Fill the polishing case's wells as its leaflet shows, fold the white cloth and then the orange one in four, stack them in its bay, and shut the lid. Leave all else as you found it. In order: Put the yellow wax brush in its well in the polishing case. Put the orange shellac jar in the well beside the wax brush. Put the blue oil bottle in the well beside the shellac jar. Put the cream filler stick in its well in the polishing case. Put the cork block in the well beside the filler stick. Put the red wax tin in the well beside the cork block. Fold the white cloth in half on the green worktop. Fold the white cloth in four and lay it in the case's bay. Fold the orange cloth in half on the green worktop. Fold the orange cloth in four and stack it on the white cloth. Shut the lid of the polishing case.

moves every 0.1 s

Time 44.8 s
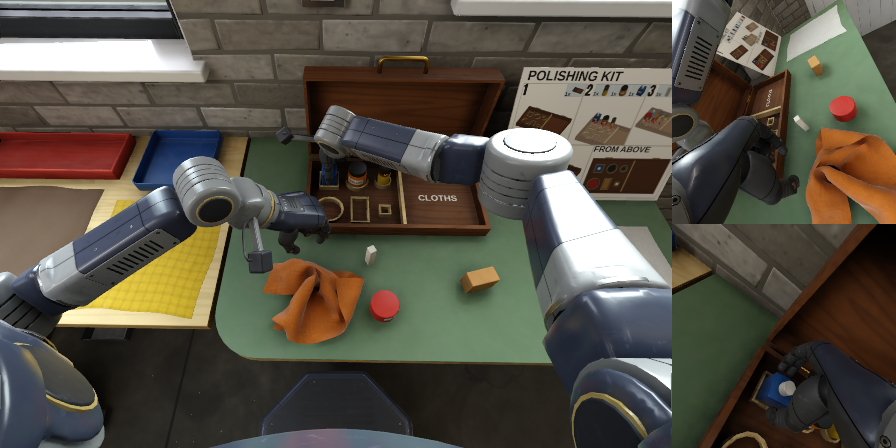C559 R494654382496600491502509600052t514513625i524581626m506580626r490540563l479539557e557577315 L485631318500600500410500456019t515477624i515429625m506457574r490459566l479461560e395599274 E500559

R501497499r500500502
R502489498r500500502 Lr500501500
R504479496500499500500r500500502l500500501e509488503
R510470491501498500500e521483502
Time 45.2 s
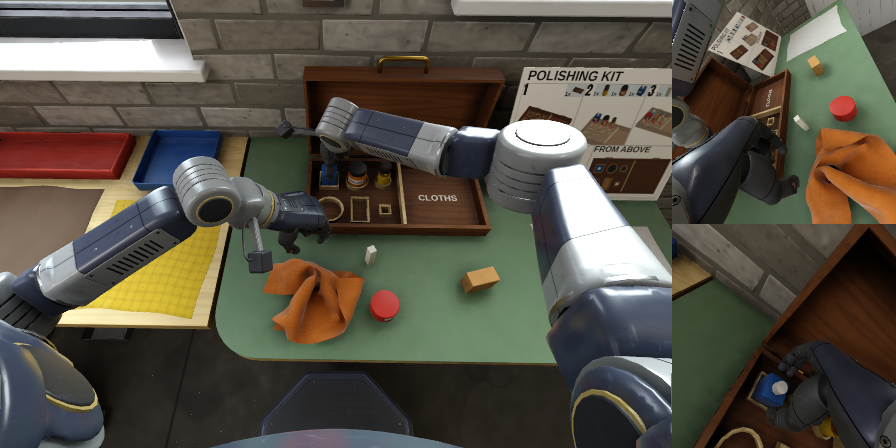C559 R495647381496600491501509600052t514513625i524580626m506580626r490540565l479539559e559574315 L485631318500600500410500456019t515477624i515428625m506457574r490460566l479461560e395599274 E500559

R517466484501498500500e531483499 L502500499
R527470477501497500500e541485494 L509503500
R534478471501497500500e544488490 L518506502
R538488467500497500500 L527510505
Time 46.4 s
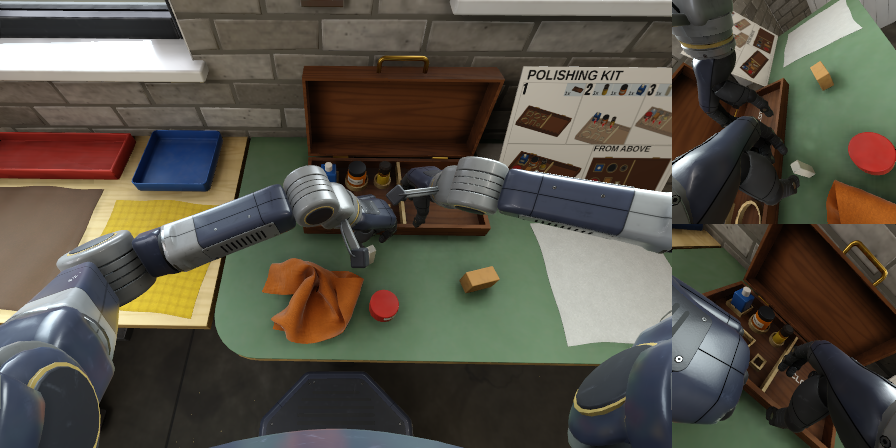C559 R540640342498600497484502599052t514513625i524580626m506580626r490540566l479539559e612567286 L517644326500600500410499456019t515477624i515428625m506457574r490460566l479461560e419604292 E500559

R536509467501496499500
R537509467501496499500 L499499499
R537509467500496500500 L499499499
R537509467500497499500
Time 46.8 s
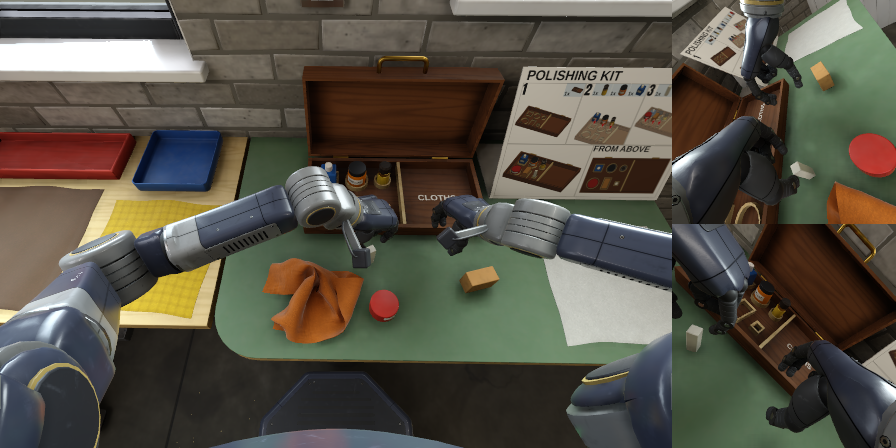C559 R557644328499600499478501598052t514513625i524580626m506580626r490540566l479539559e622563265 L517644326500600500410500456019t515477624i515428625m506457574r490460566l479461560e419604293 E500559

R536509467501497499500e511483454
R534508469501497500500
R531507471500498500500
R524505478
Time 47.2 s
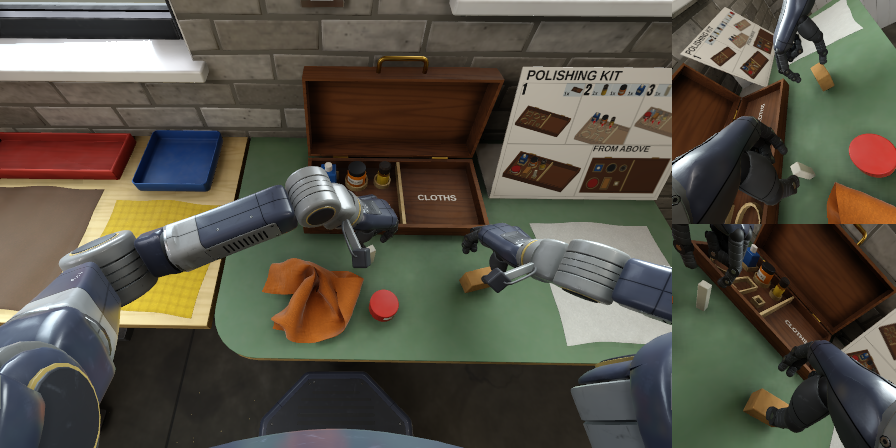C559 R571648316500600500475500597052t514513625i524580626m506580626r490540566l479539559e626556245 L517644326500600500410500456019t515477624i515428625m506457574r490460566l479461560e419604293 E500559

R516504485500499499500
R508502492
R502500497500500500500
hold
hold
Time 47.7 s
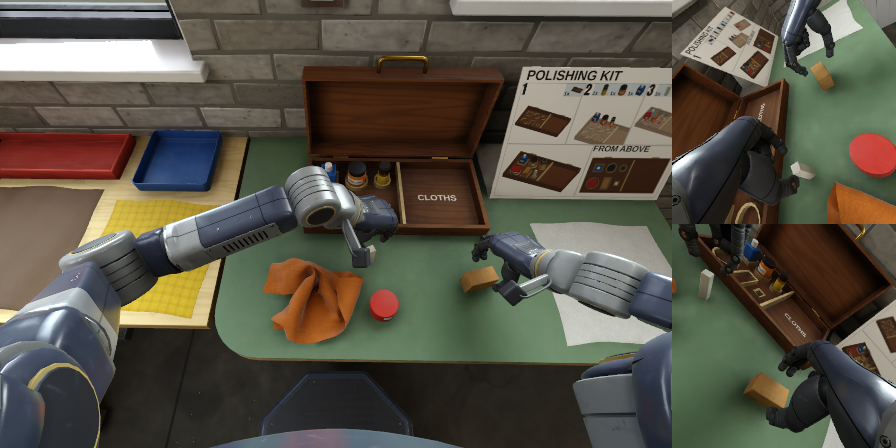C559 R574649313500600500474500597052t514513625i524580626m506580626r490540566l479539559e626554240 L517644326500600500410500456019t515477624i515428625m506457574r490460566l479461560e419604293 E500559

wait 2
R498499500
hold
R498499499
hold
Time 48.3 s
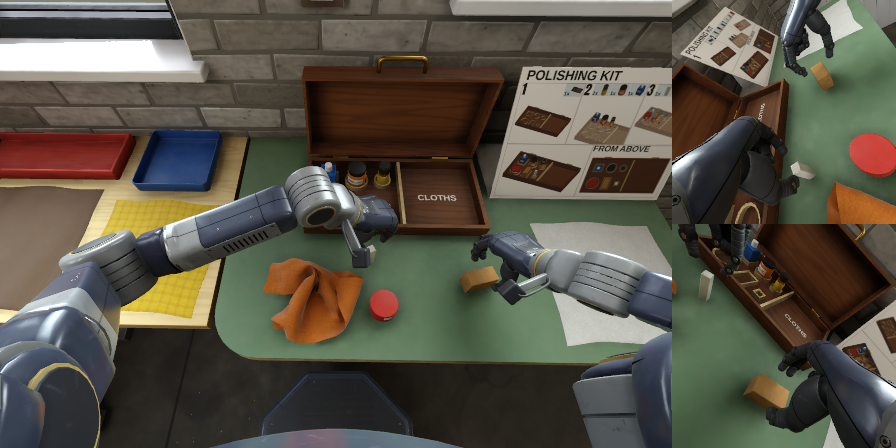C559 R574648313500600500474500597052t514513625i524580626m506580626r490540566l479539559e626554240 L517644326500600500410500456019t515477624i515428625m506457574r490460566l479461560e419604293 E500559

hold
L499509499500498500500t500497500i500504500
L499519499500496500500t500496500i500505500
L498522499500496500500t500496500e500508492
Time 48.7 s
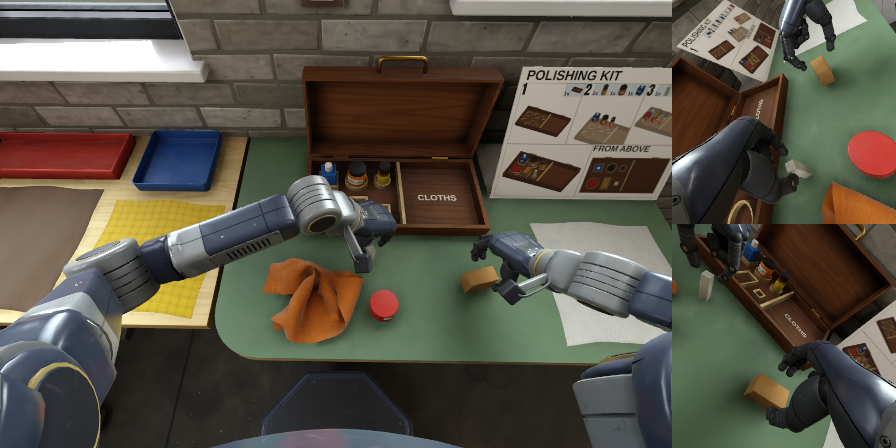C559 R574648313500600500474500597052t514513625i524580626m506580626r490540566l479539559e626554240 L517649326500600500412500453015t515474624i516432625m506457574r490460566l479461560e420606291 E500559

L498519499500497500500t500497500i500505500
L499511499500498500500t500497500i500505500
Lt500497500i500505500
Lt500496500i500505500
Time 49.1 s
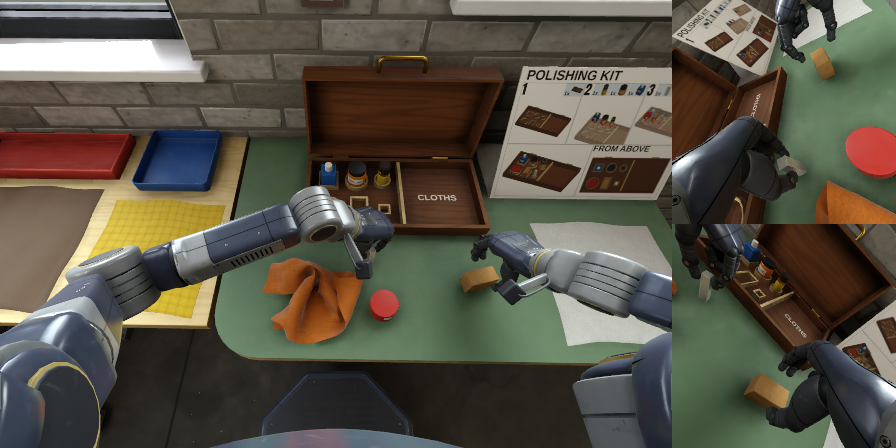C559 R574648313500600500474500597052t514513625i524580626m506580626r490540566l479539559e626554240 L517653326500600500413500450008t515471624i516438626m506457574r490460566l479461560e420608289 E500559

Li500505500
Lt499496500i500505500
Lt499500500i500502500
Lt500495499i501506498r500499499l500500499
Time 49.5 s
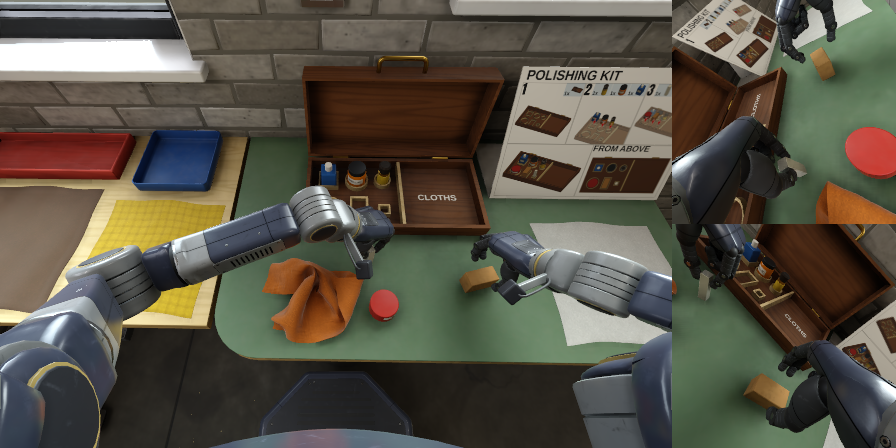C559 R574648313500600500474500597052t514513625i524580626m506580626r490540566l479539559e626554240 L517653326500600500413500450005t515469625i516441626m506457574r490460566l479461560e420608289 E500559

L499498499t501489497i502511496m500500497r500500497l500500497
L499490500500502500500t502485496i503513495l501500497
L500481503500505499500t502486495i502512495m500500497r500500497
L503476512501509500500t502485495i502514495m500500497r500500497l501499498
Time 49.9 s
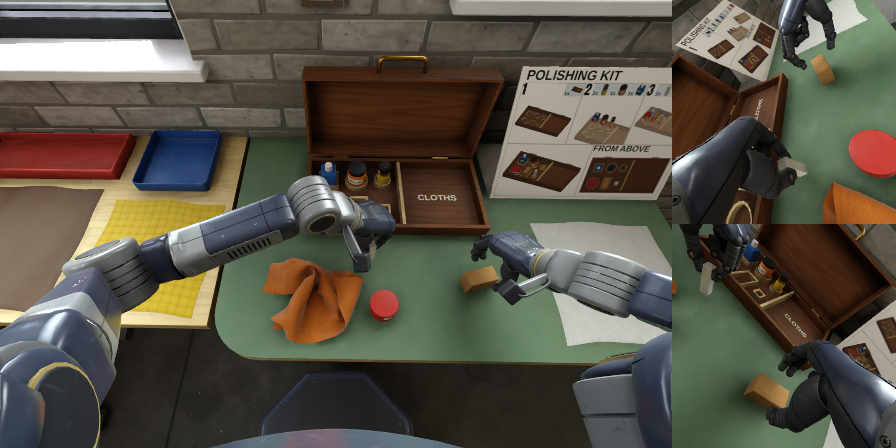C559 R574648313500600500474500597052t514513625i524580626m506580626r490540566l479539559e626554240 L517648328500600500411500455003t515468624i516442625m506457571r490460563l479461557e419606291 E500559

L506474521500513500500m500500497r500500497l501500498
L509479528500515500500m500500497r500500497l500500498
L511486532500516500500m500500497r500500497l500500498
L512492534500517500500
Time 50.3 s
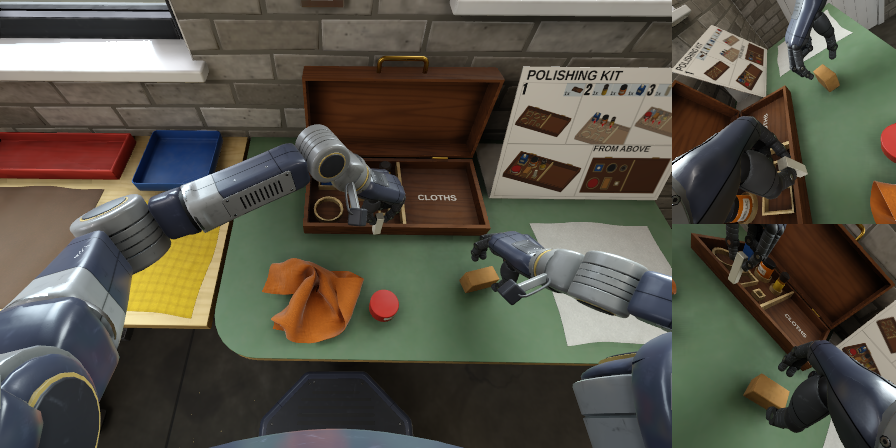C559 R574648313500600500474500597052t514513625i524580626m506580626r490540566l479539559e626554240 L521640341499600500403499477003t515467624i516442625m507457567r491460559l479460554e425595302 E500559

L511495535500517499500m500500497r500499498l500499498
L511500535500515499500
L511504533501513499500
L508508523501509500500t502486496m500499498r499499499l500499499
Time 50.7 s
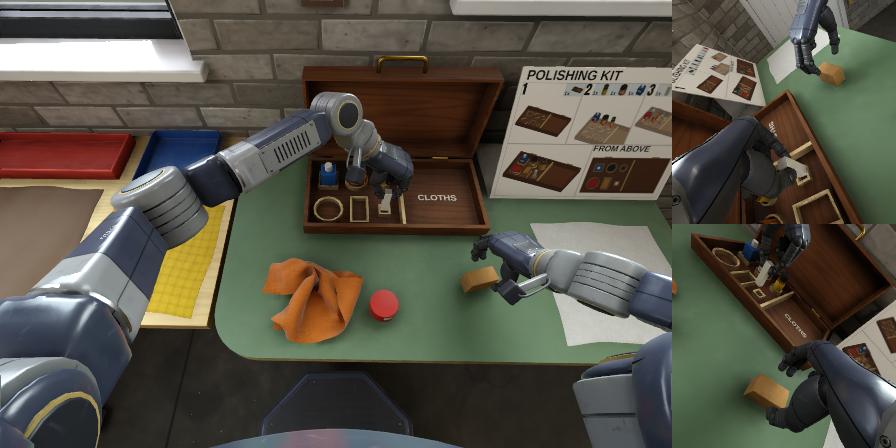C559 R574648313500600500474500597052t514513625i524580626m506580626r490540566l479539559e626554240 L527641355500600500400500498003t515467624i516442625m507457564r491459558l479459552e439589309 E500559

L503510513501506500500
L500507506
L498502501r500499499
hold
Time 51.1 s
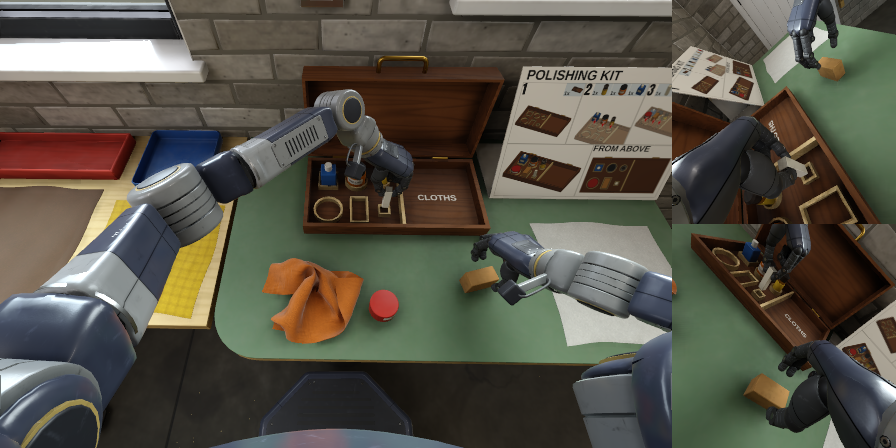C559 R574648313500600500474500597052t514513625i524580626m506580626r490540566l479539559e626554240 L527643358500600500400500502004t516468624i516442625m507456563r490458557l478458551e444588310 E500559

hold
L499505499e502499501
L500511499500499500500e503500500
L500513500
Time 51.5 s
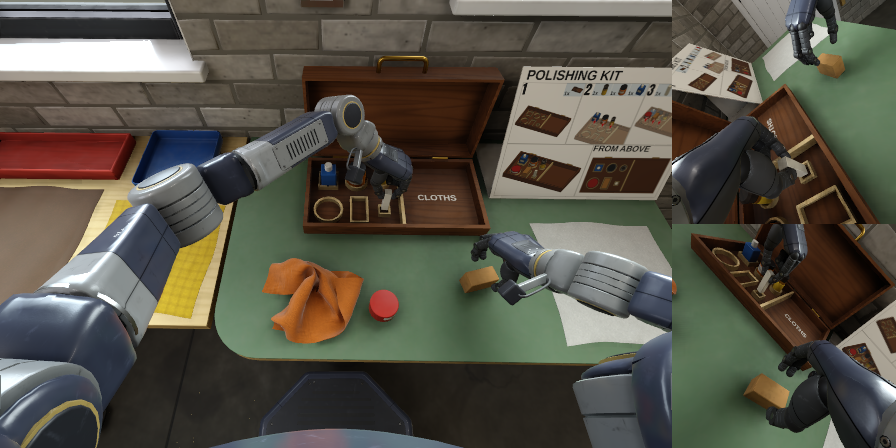C559 R574648313500600500474500597052t514513625i524580626m506580626r490540566l479539559e626554240 L527647358500600500400500501004t516468624i516442625m507456563r490458556l478458551e444588310 E500559

L499512499
L499512499
L499511499
L499506499
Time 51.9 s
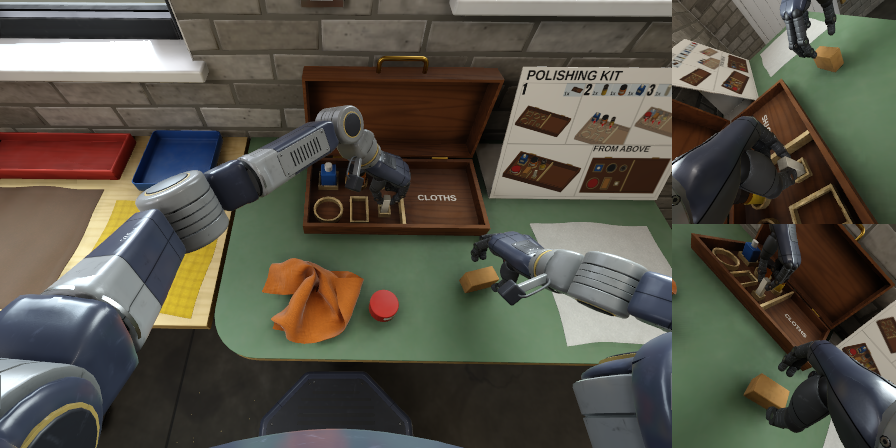C559 R574648313500600500474500597052t514513625i524580626m506580626r490540566l479539559e626554240 L527652358500600500400500501004t516468624i516442625m507456563r490458556l478458551e446591309 E500559

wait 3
L499499499
hold
L499500499
hold
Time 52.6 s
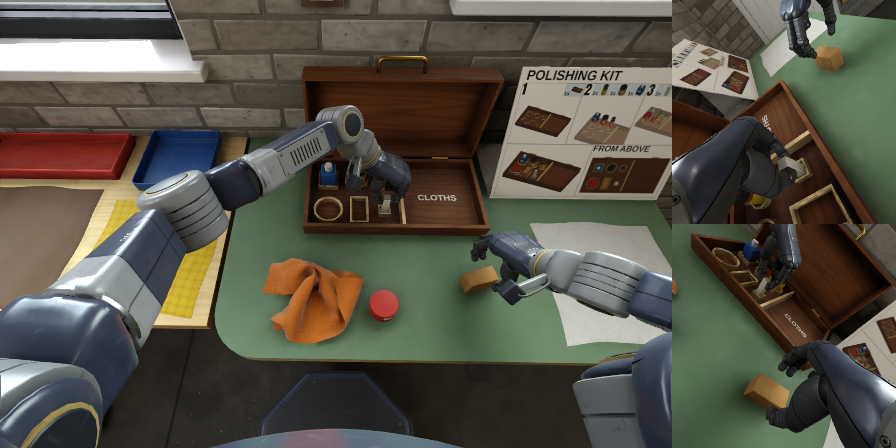C559 R574648313500600500474500597052t514513625i524580626m506580626r490540566l479539559e626554240 L527652358500600500400500501004t516468624i516442625m507456563r490458556l478458551e446591309 E500559

L499499499
hold
hold
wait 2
Re499511492
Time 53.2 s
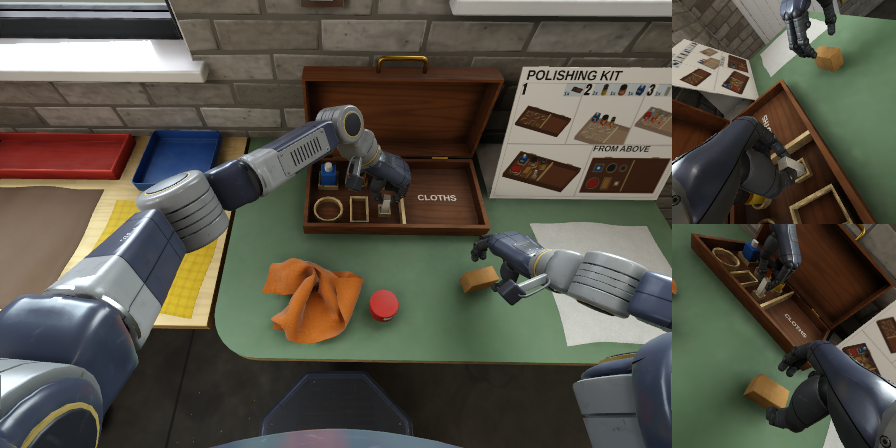C559 R574648313500600500474500597052t514513625i524580626m506580626r490540566l479539559e626554240 L527651358500600500400500501004t516468624i516442625m507456563r490458556l478458551e446590309 E500559

Re498520483
Re496523483
Re495524482
Re493528479
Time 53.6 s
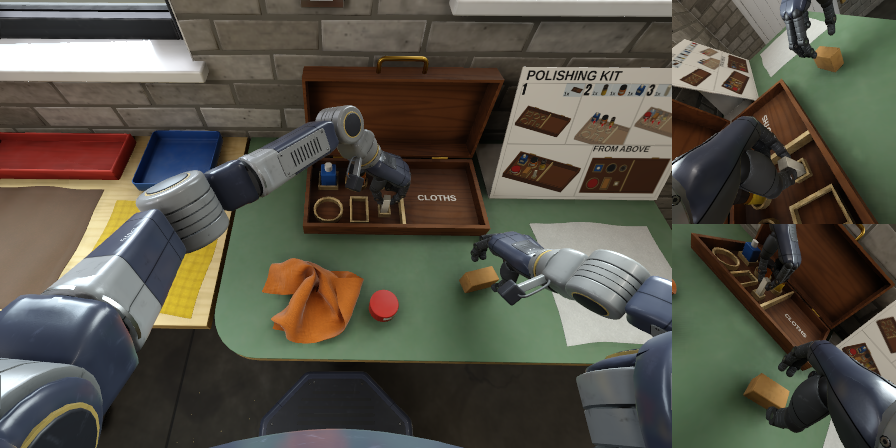C559 R574649313500600500474500597052t514513625i524580626m506580626r490540566l479539559e624563232 L527652358500600500400500501004t516468624i516442625m507456563r490458556l478458551e446591309 E500559

R499500500t501503500i500497500m500497500e491530480 Lt502488496i501512496r500499499
R499506499t501505500i500495500m500495500e491526487 Lt501495499i501505499
R499514499t500505500i500495500m500495500 Lt500501500i501500500r500501500
R499517500t500505500i500494500m500495500 Lt499502500i500499500r500501500
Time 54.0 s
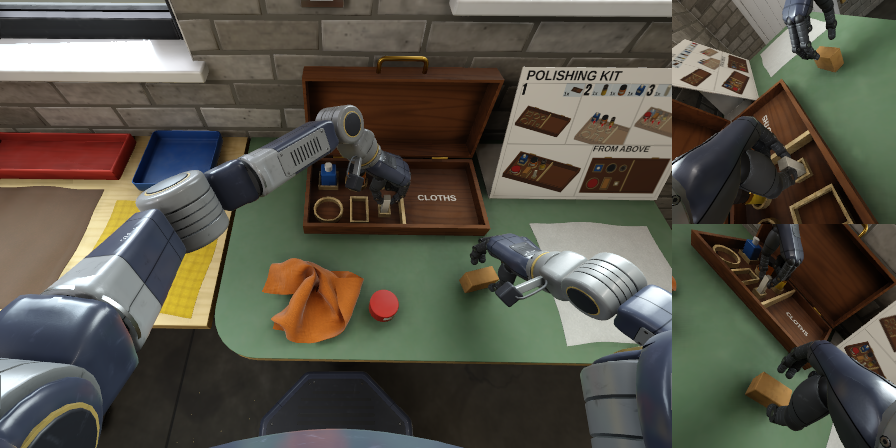C559 R574652313500600500474500597043t515517625i524576626m506576626r490540566l479539559e621574225 L527651358500600500400500501005t516469624i516441626m507456563r490458556l478458551e446590309 E500559

R500517500t500504500i500494500m500495500 L499499499t500503500i500497500
R500510499t500505500i500494500m500495500 L499492499t500503500i499496500
R499503499500501500500t500505500i500494500m500495500 L498482499t500508500i499490500m500500503r500501502l500501501
Rt500505500i500494500m500495500 L493470499t499505500m500501504r500501506l500502505
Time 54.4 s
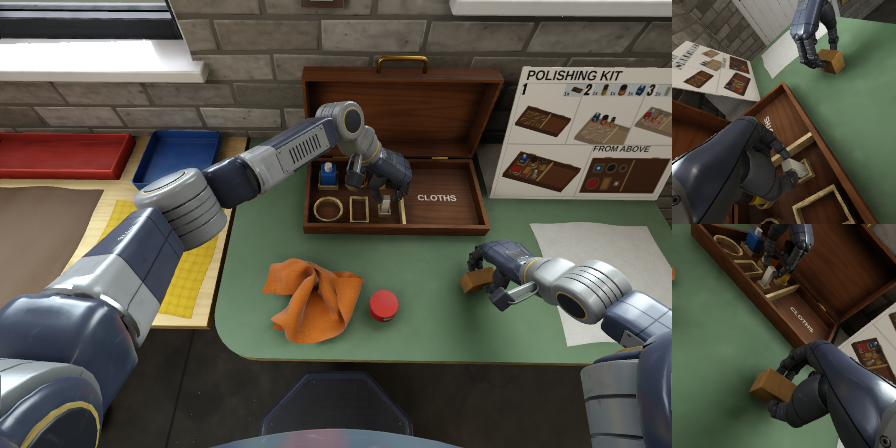C559 R574657313500600500475500597031t515523625i524569626m506570626r490540566l479539559e620578225 L527648358500600500400500501013t516473624i516436626m507456563r490459557l478459552e445589309 E500559

R499499499t500503500i500494500m500495500 L485461499m500501508r500501505
Rt500503499i500498499m500499499 L472464499l500501502
Rt501509498i499496499m500498499r500500499 L459475499m500500506r500500502l501500502e465495498
Rt501515496i499494498m500496498r500500497l500501498 L451486500m500500502r500500502e463499494
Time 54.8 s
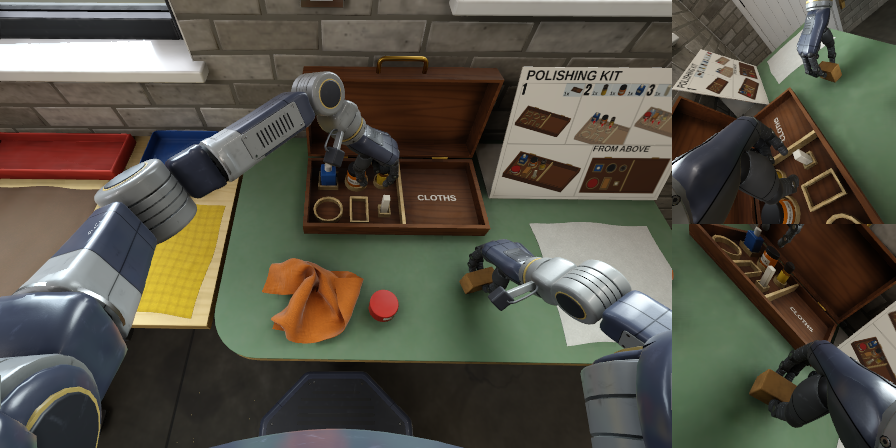C559 R574657313500600500475500597029t515523625i524567626m506568625r490540566l479539559e619578225 L516634358500600501400500501018t515476624i515430626m507457572r490460562l478461556e433586310 E500559

Rt501517496i499492498m500493498l501500497 L448493500m500500502e464502490
R496492502r500500497l501501497 L448498499r500500502l500500502e467504487
R491484505i499491497r500500497l501501497 L448498499r500500502e469504486
R481481512500495500500r500500497 L448498499r500500502l500500502e471503485
